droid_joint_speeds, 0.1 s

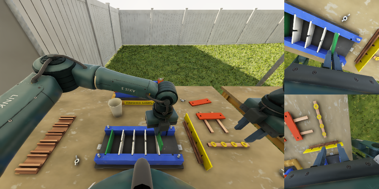R joints 138 93 -124 131 -83 101 -50, 298 -366 217, 1 0 -100, -100 0 -1, 36. L joints 100 3 -101 101 -81 79 105, 340 -69 152, -1 1 -100, 15 -99 -1, 5. Torso joints 456. Base. Head 0 38. Camera 116 0 534, 79 0 -62, 0 -100 0

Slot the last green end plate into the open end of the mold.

[0.00, -0.02, 0.00, 0.00, 0.01, -0.01, 0.01, 0.67, -0.17, -0.61, -0.04, -0.68, -0.02, 0.05, -0.46, 1.00, 0.000, 0.000, 0.000, 0.00, 0.00, 0.00]
